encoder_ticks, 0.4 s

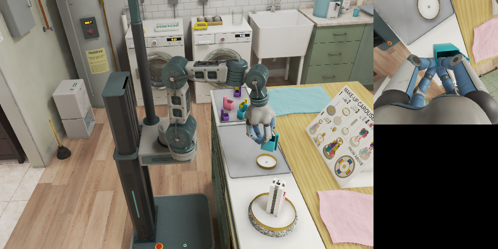R joints 72 -56 -8 104 8 76 50, 419 -266 248, 13 -7 -99, 27 -96 11, 4, tips 0 -11 157, 13 0 158, 0 12 157, -9 0 157. Torso joints 583. Base. Camera 147 -1126 961, -1 81 -59, 100 -3 -5
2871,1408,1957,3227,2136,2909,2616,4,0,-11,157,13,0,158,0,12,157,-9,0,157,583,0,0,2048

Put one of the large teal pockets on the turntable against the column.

2970,1524,2044,3126,2053,2914,2542,0,0,1,151,-6,0,147,0,-6,147,7,0,147,583,0,0,2048
